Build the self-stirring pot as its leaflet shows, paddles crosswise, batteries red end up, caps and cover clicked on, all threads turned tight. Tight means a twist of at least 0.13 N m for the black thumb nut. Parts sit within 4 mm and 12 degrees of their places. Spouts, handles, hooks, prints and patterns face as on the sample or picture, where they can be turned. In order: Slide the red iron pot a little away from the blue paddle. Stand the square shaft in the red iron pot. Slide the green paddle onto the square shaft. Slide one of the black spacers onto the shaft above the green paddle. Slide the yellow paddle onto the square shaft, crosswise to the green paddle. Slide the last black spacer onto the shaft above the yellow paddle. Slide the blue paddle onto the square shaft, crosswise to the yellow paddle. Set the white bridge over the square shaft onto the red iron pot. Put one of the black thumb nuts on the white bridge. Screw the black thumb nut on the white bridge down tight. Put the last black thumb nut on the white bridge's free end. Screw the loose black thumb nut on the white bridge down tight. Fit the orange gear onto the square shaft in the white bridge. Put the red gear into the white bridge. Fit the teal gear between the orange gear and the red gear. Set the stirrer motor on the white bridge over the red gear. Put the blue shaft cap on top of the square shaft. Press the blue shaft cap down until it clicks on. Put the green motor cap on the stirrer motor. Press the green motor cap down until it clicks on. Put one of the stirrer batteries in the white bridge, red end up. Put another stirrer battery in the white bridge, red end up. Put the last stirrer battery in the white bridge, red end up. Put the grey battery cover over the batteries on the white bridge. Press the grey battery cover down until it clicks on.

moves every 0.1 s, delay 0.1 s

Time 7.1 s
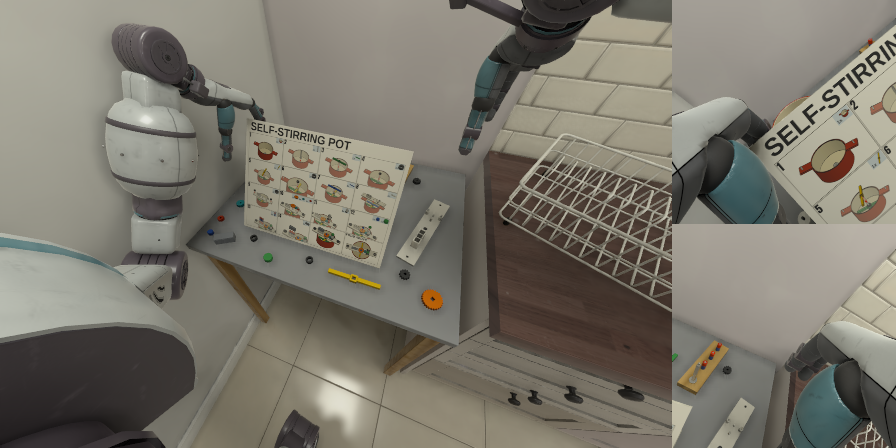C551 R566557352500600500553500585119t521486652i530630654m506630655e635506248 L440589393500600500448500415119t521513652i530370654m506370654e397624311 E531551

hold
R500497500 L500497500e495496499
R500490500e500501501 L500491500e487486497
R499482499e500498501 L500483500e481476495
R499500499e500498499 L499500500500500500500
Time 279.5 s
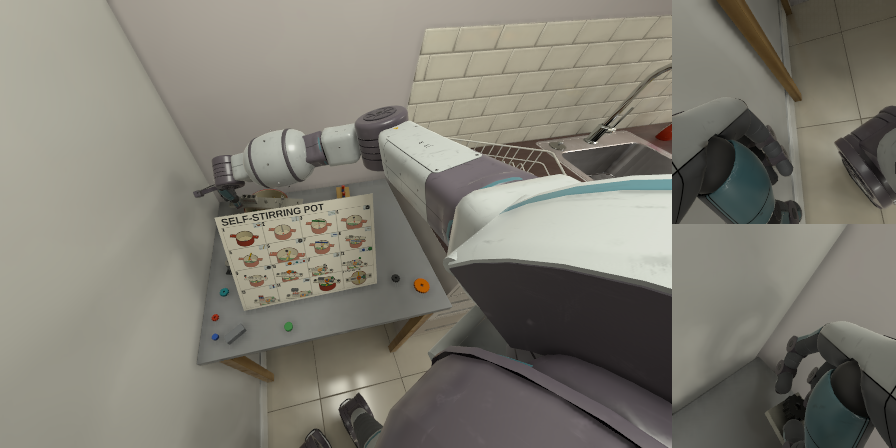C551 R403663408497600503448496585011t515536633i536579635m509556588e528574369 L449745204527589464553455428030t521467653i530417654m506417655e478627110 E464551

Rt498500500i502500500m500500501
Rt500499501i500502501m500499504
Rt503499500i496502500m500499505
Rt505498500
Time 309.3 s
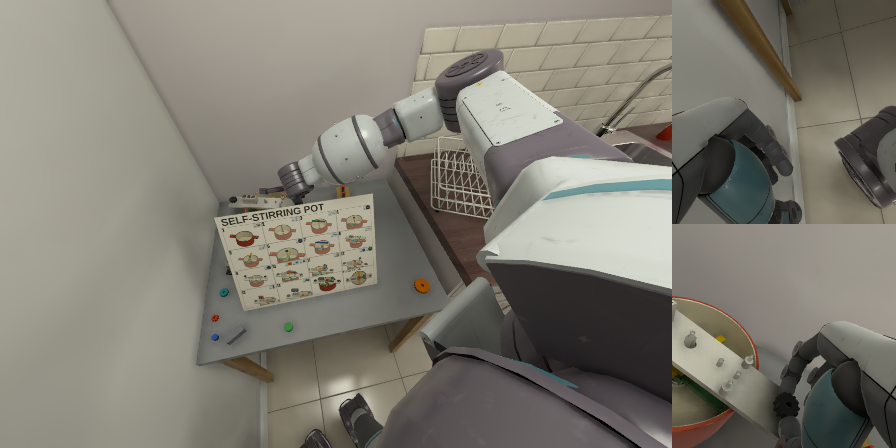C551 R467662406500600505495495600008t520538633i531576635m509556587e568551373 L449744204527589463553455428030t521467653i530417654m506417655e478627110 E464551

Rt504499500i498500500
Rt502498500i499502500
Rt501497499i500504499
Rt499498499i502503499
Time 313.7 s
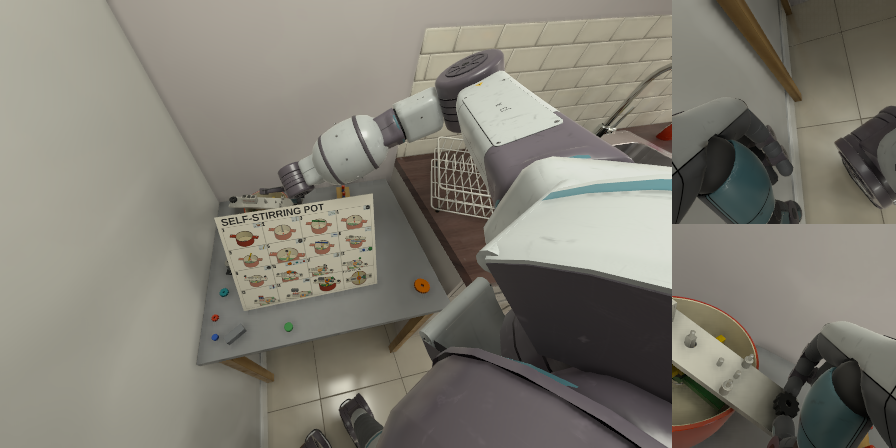C551 R467662406500600505495495600013t525534633i527579634m509556587e568551373 L449744204527589464553455428030t521467653i530417654m506417655e478627110 E464551

Rt487502500i512496500
Rt487504500i511495500
Rt492505500i505495500
Rt500506500i500494500
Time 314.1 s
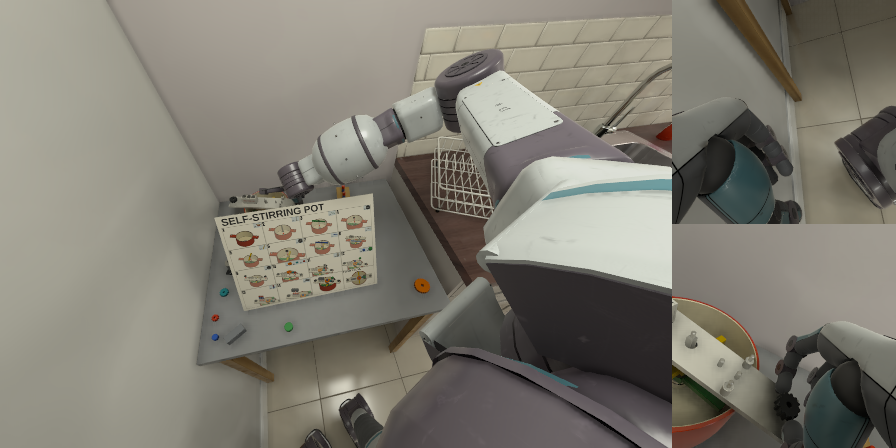C551 R467662406500600505495495600011t512536633i540577634m509556587e568551373 L449744204527589464553455428030t521467653i530417654m506417655e478627110 E464551

Rt504508499i496492498
Rt505507499i496493498
Rt505504499
Rt505503499i496497498
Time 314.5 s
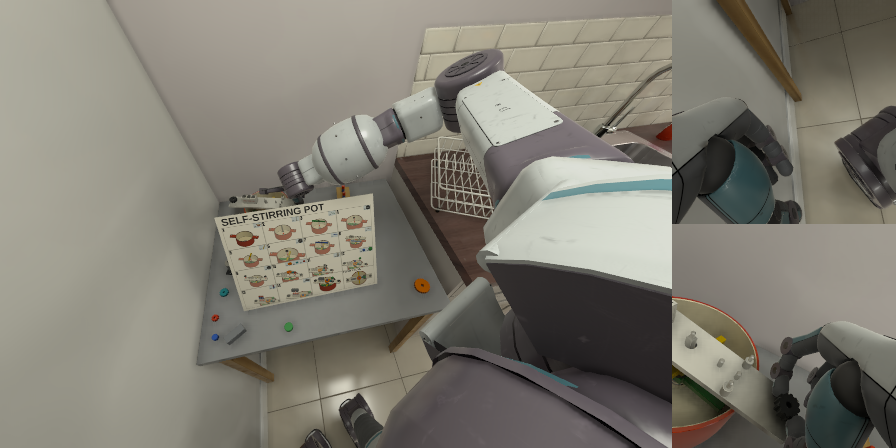C551 R467662406500600505495495600002t512542633i539572634m509556587e568551373 L449744204527589464553455428030t521467653i530417654m506417655e478627110 E464551

Rt506502499i495497498
Rt507502499i494498498
Rt508502498i494497497
Rt509503498i494497497
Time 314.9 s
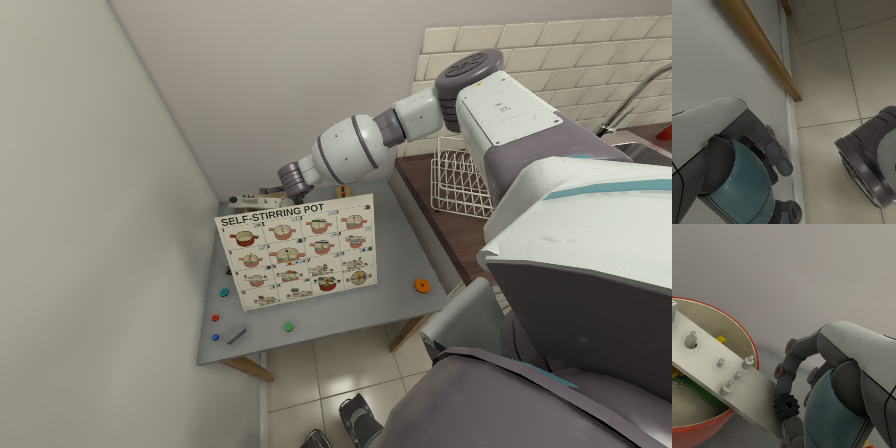C551 R467662406500600505495495600005t515539633i536574635m509556587e568551373 L449744204527589464553455428030t521467653i530417654m506417655e478627110 E464551

Rt509503498i495496498
Ri496495498
Rt505504498
Rt502499499i498502499
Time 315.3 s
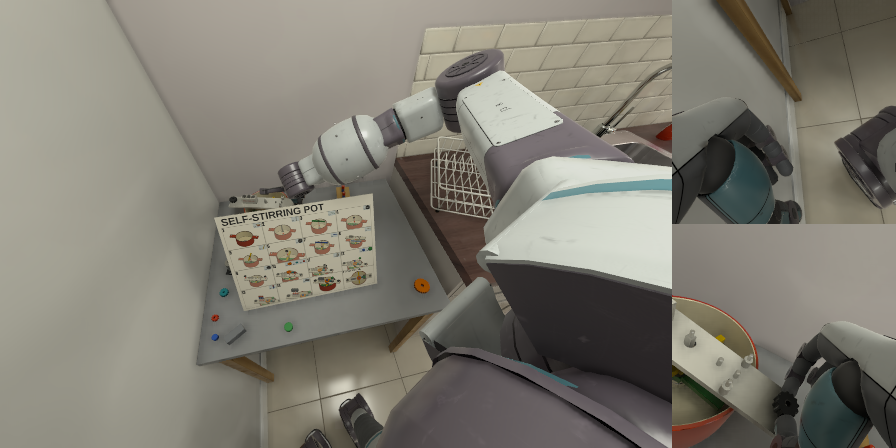C551 R467662406500600505495495600009t524537633i528577635m509556587e568551373 L449744204527589464553455428030t521467653i530417654m506417655e478627110 E464551

Rt501497499i499505499
Rt499497500i501504500
Rt494499500i506501500
Rt489501500i512497500
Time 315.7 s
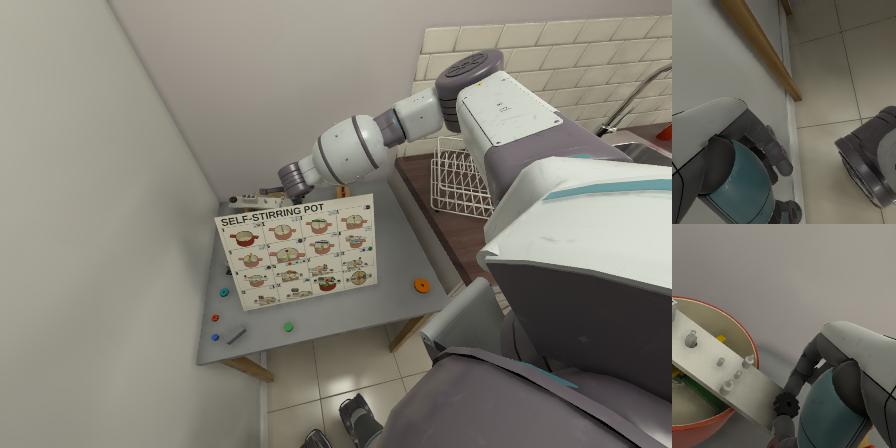C551 R467662406500600505495495600014t525534633i527581634m509556587e568551373 L449744204527589464553455428030t521467653i530417654m506417655e478627110 E464551

Rt487504500i513495500
Rt491505500i508495500
Rt497506500i502494500
Rt502507499i497493498
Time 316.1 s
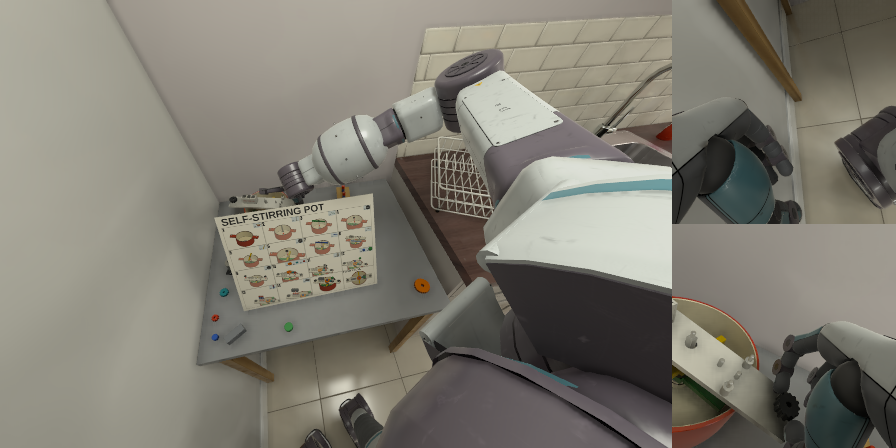C551 R467662406500600505495495600009t511537633i541576635m509556587e568551373 L449744204527589464553455428030t521467653i530417654m506417655e478627110 E464551

Rt505507499i496493498
Rt505504499i496495498
Rt505503499
Rt506502499i496497498
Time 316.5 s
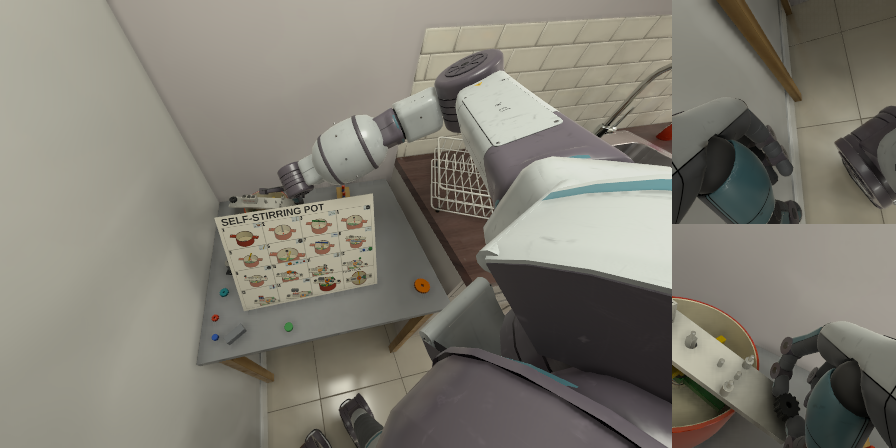C551 R467662406500600505495495600002t512542633i539572635m509556587e568551373 L449744204527589464553455428030t521467653i530417654m506417655e478627110 E464551

Rt506502499i494497498
Rt508502499i494497498
Rt508503498i494497497
Rt508503498i494496497
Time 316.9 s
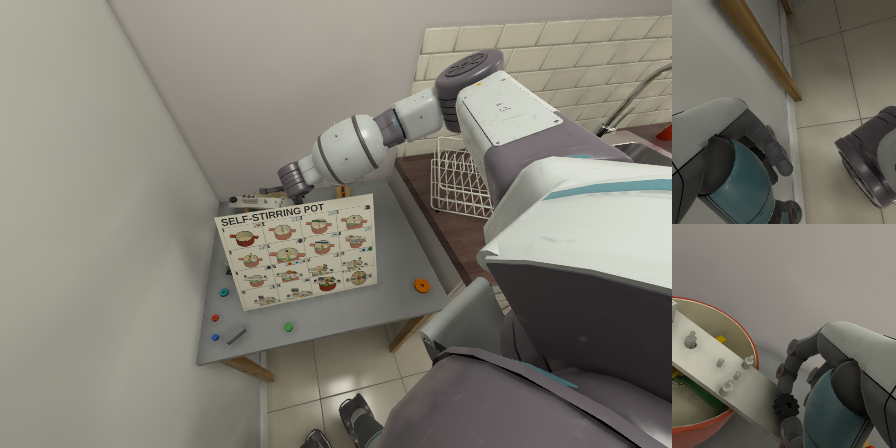C551 R467662406500600505495495600006t517539633i535575635m509556587e568551373 L449744204527589464553455428030t521467653i530417654m506417655e478627110 E464551

Rt508504498i495496498
hold
Rt503499499i498501499
Rt501498499i499504499
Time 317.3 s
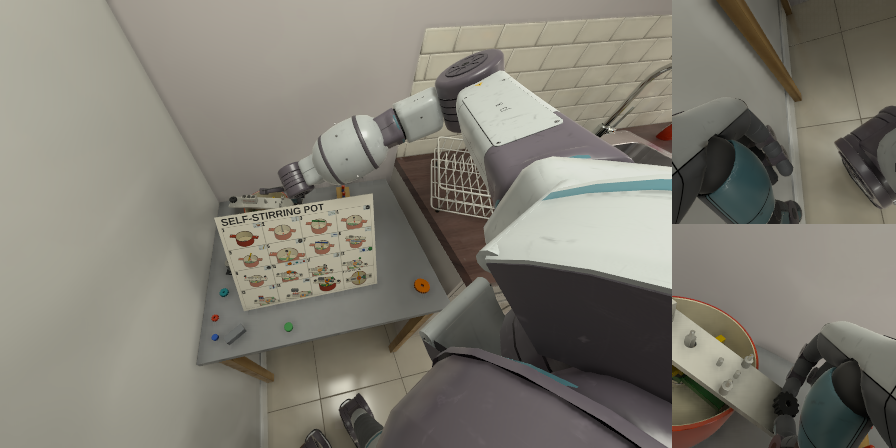C551 R467662406500600505495495600009t524537633i528577635m509556587e568551373 L449744204527589464553455428030t521467653i530417654m506417655e478627110 E464551

Rt500497499i500504499
Rt496498500i504502500
Rt491500500i510499500
Rt487503500i513496500
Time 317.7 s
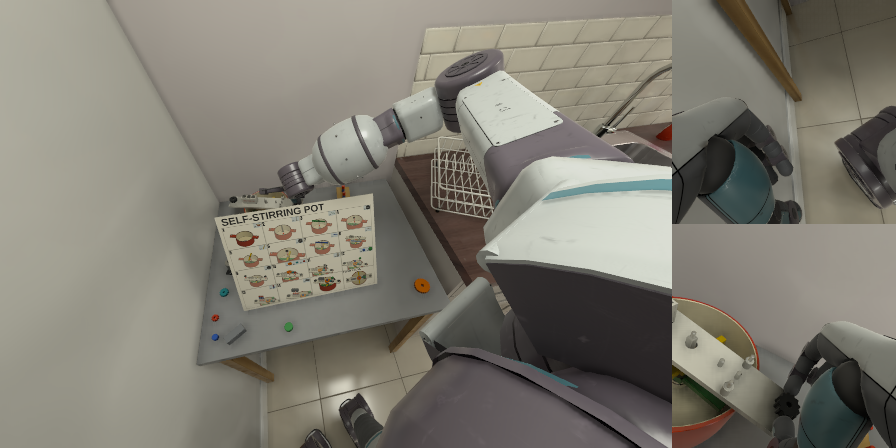C551 R467662406500600505495495600015t524533632i528581634m509556587e568551373 L449744204527589464553455428030t521467653i530417654m506417655e478627110 E464551

Rt488504500i510495500
Rt494505500i504494500
Rt501507500i499493499
Rt505508499i496492498
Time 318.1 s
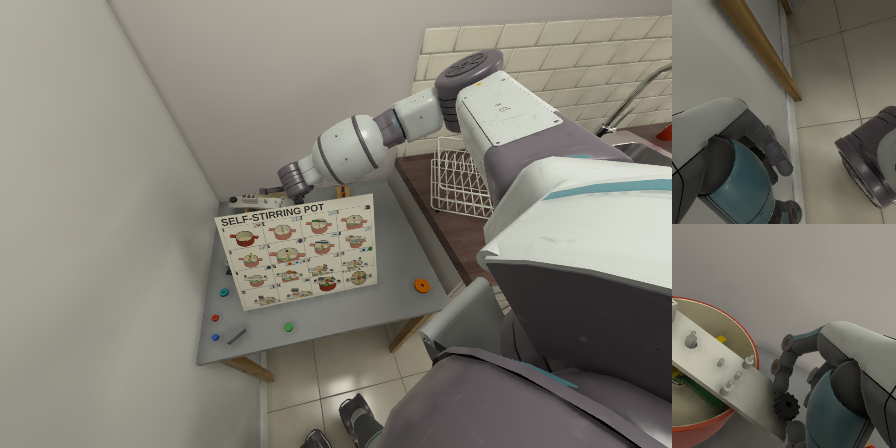C551 R467662406500600505495495600008t510537633i541575635m509556587e568551373 L449744204527589464553455428030t521467653i530417654m506417655e478627110 E464551

Rt506506499i496494498
Rt505504499
Rt505503499i495497498
Rt506502499
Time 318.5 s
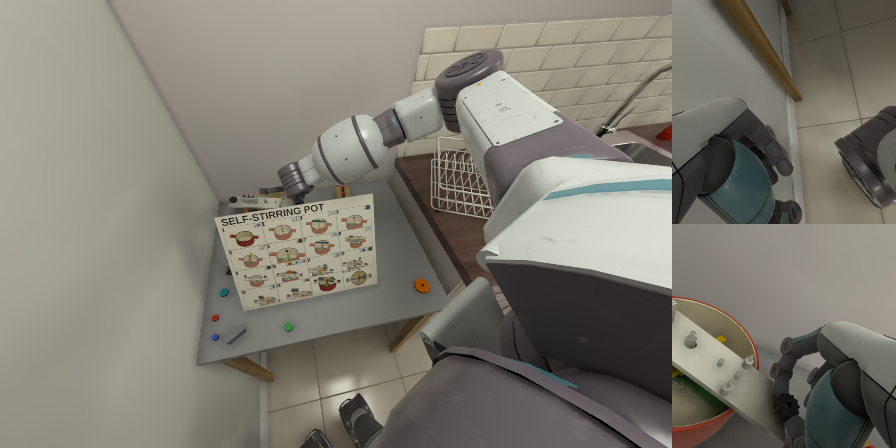C551 R467662406500600505495495600002t513541633i540572635m509556587e568551373 L449744204527589464553455428030t521467653i530417654m506417655e478627110 E464551

Rt508502499i494497498
Rt509502498i494497497
Rt509503498i494497498
Rt508504498i494496498
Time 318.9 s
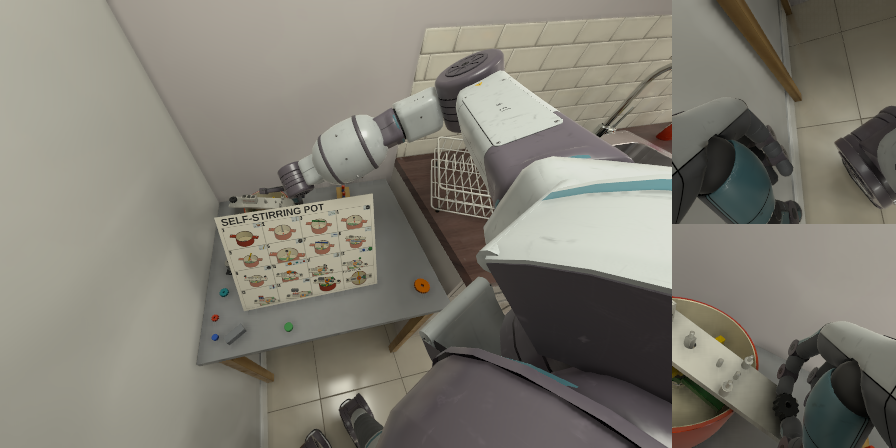C551 R467662406500600505495495600007t518538633i534575635m509556587e568551373 L449744204527589464553455428030t521467653i530417654m506417655e478627110 E464551

Rt507504498
Rt503499499i497500499
Rt502498499i499503499
Rt501497499i500504499
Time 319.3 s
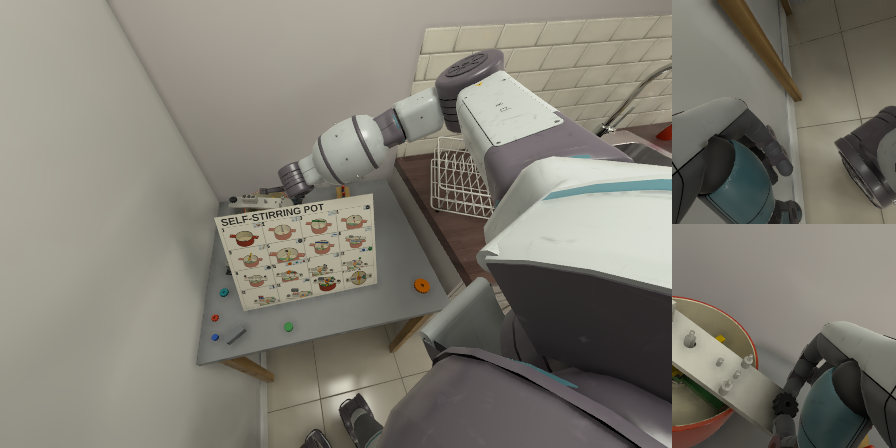C551 R467662406500600505495495600010t525536633i527577635m509556587e568551373 L449744204527589464553455428030t521467653i530417654m506417655e478627110 E464551

Rt499498500i503503500
Rt493500500i507501500
Rt488502500i512497500
Rt487504500i512495500
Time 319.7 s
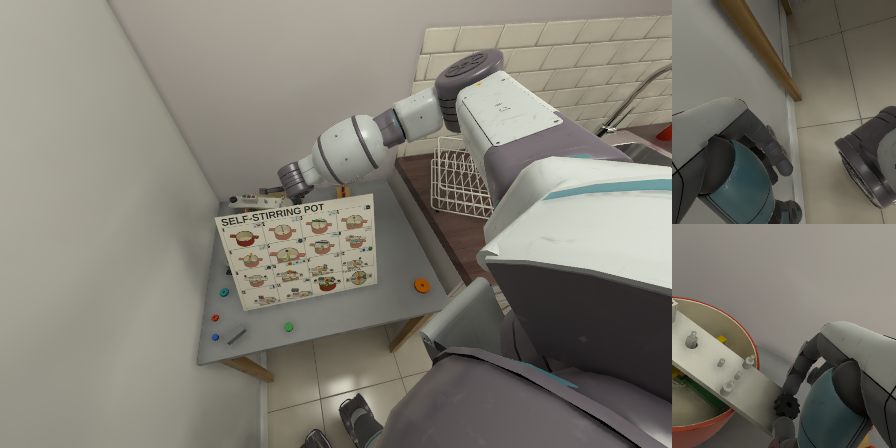C551 R467662406500600505495495600014t523534633i530581635m509556587e568551373 L449744204527589464553455428030t521467653i530417654m506417655e478627110 E464551

Rt492505500i507494500
Rt498506500i501494499
Rt503507499i497493498
Rt505507499i496493498
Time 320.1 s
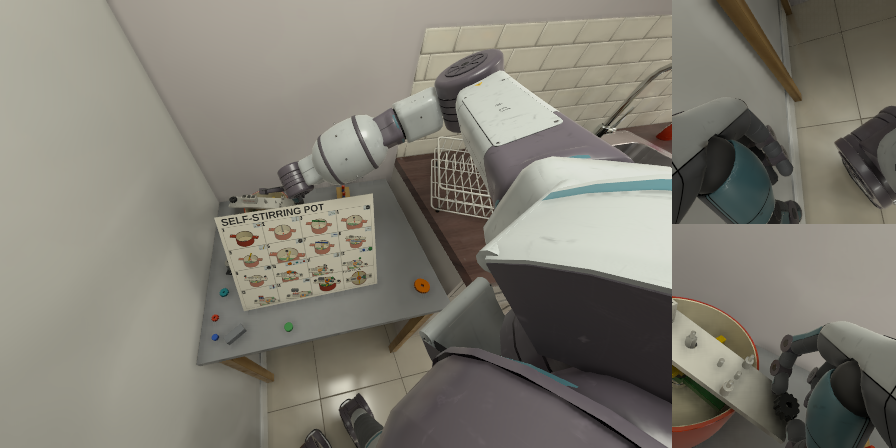C551 R467662406500600505495495600006t511539633i541574634m509556587e568551373 L449744204527589464553455428030t521467653i530417654m506417655e478627110 E464551

Rt505504500i496495499
Rt505503499i496496499
Rt506502499i495497498
Rt507502498i495497497
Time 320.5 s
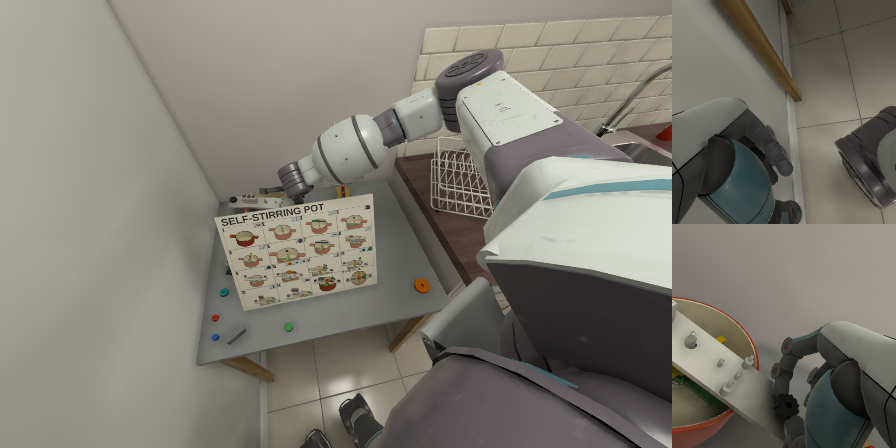C551 R467662406500600505495495600003t513541633i539572635m509556587e568551373 L449744204527589464553455428030t521467653i530417654m506417655e478627110 E464551

Rt508502498i494497497
Rt509503498i494497498
Rt508504498i494497498
Rt507504498i495496498
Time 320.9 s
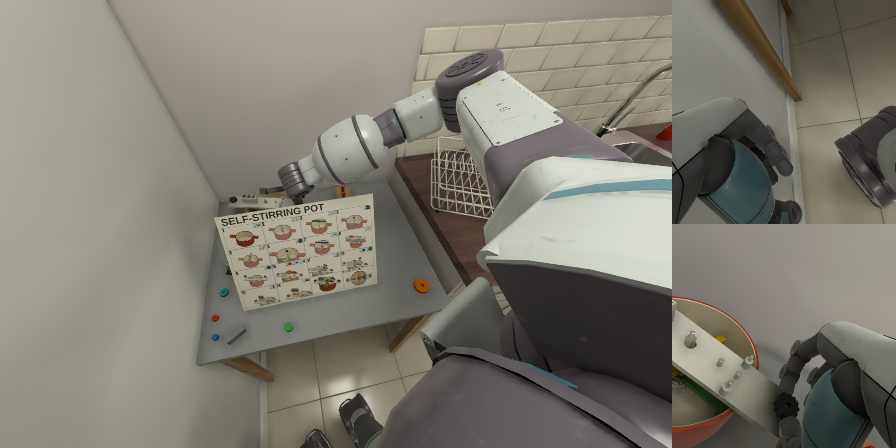C551 R467662406500600505495495600008t519538633i532575635m509556587e568551373 L449744204527589463553455428030t521467653i530417654m506417655e478627110 E464551

Rt506504498
Rt503499500i499501500
Rt502497500i500504500
Rt500497499
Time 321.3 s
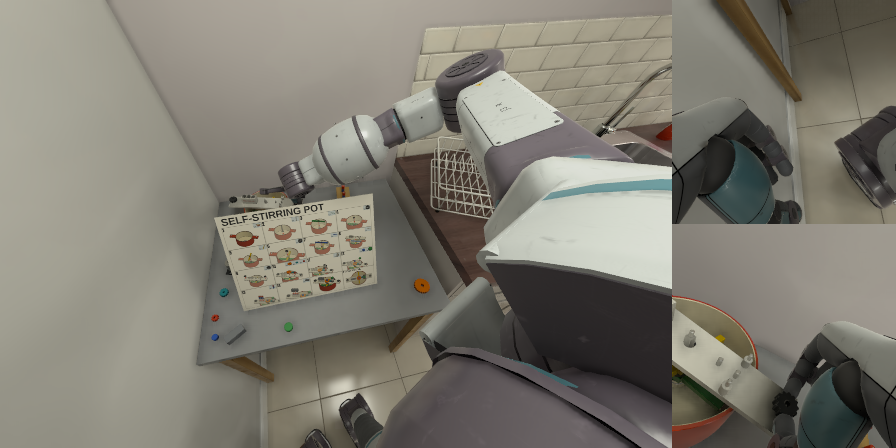C551 R467662406500600505495495600010t525536633i527577635m509556587e569551373 L449744204527589464553455428030t521467653i530417654m506417655e478627110 E464551

Rt495499499i505502499
Rt489501500i510499500
Rt486503500i513496500
Rt489504500i509494500
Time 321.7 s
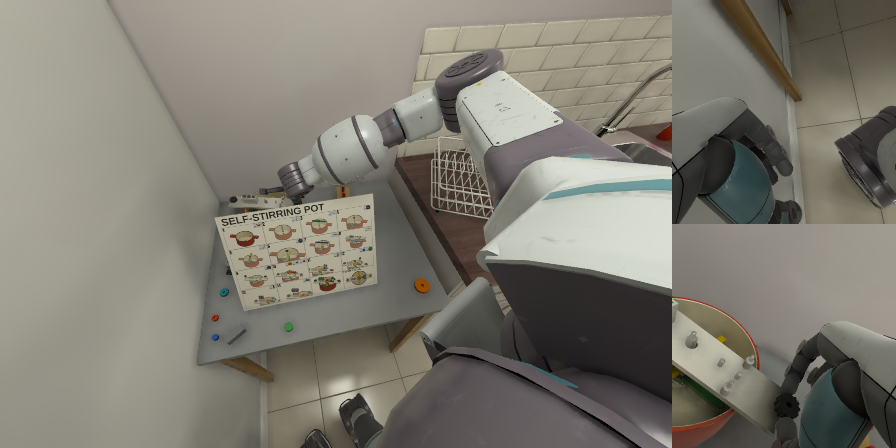C551 R467662406500600505495495600014t520534633i533580635m509556587e568551373 L449744204527589464553455428030t521467653i530417654m506417655e478627110 E464551

Rt496505500i503494500
Rt502507500i498493499
Rt505508499i496493498
Rt505505499
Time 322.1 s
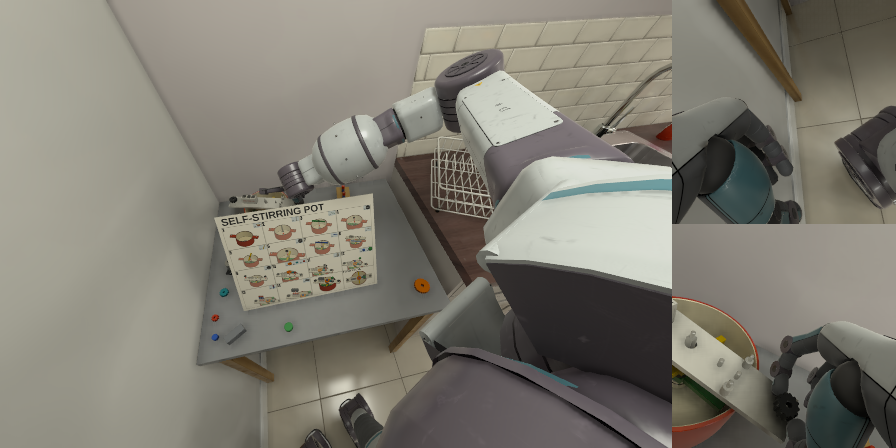C551 R467662406500600505495495600004t511540633i540573635m509556587e568551373 L449744204527589464553455428030t521467653i530417654m506417655e478627110 E464551

Rt505503499i496496498
Rt506502499i496497498
Rt507502499i495497498
Rt507502498i494497497
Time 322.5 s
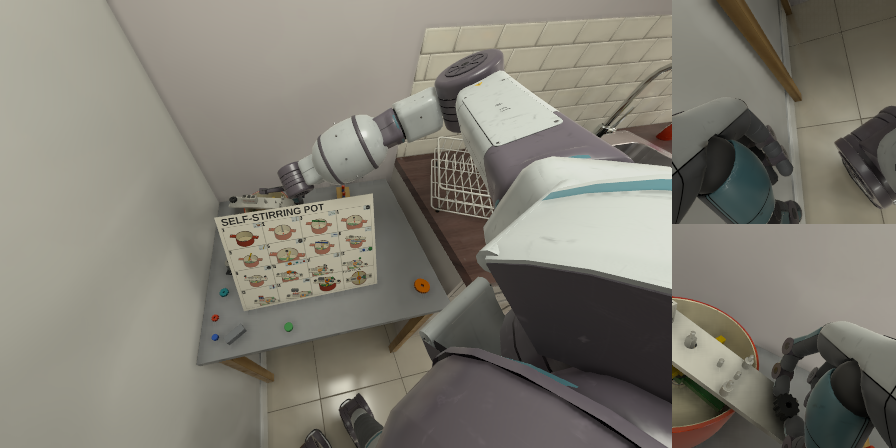C551 R467662406500600505495495600004t514540633i538573635m509556587e568551373 L449744204527589464553455428030t521467653i530417654m506417655e478627110 E464551

Rt508502498i494497497
Rt508503498i494497498
Rt508504498i495496498
Ri496495498
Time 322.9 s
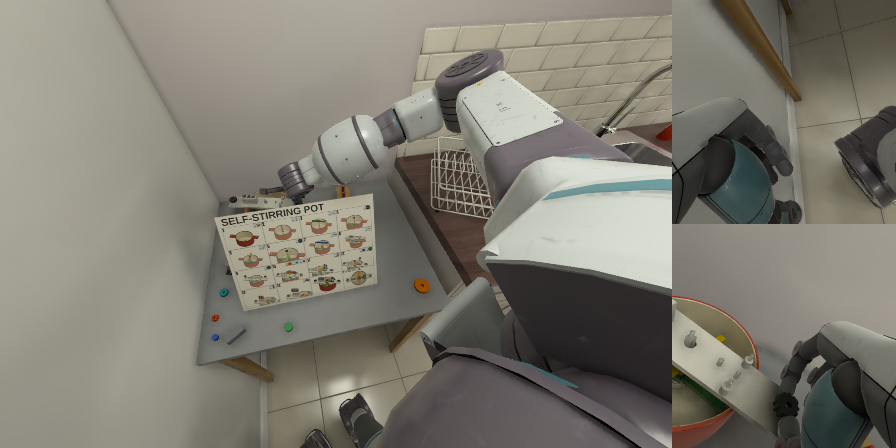C551 R467662406500600505495495600008t520537633i531576635m509556587e568551373 L449744204527589463553455428030t521467653i530417654m506417655e478627110 E464551

Rt503499499i497500499
Rt502498499i499503499
Rt501497499i500504499
Rt498498500i504503500
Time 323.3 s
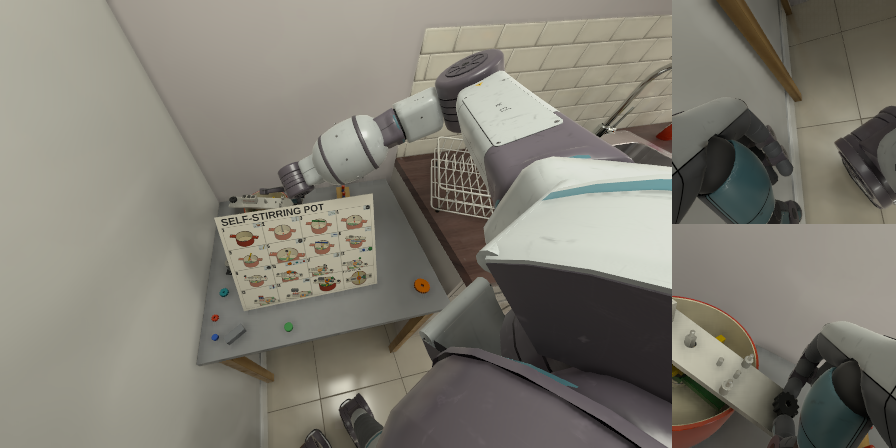C551 R467662406500600505495495600012t525535633i526578635m509556587e568551373 L449744204527589464553455428030t521467653i530417654m506417655e478627110 E464551

Rt492500500i509500500
Rt486502500i512496500
Rt487504500i511495500
Rt493505500i505495500
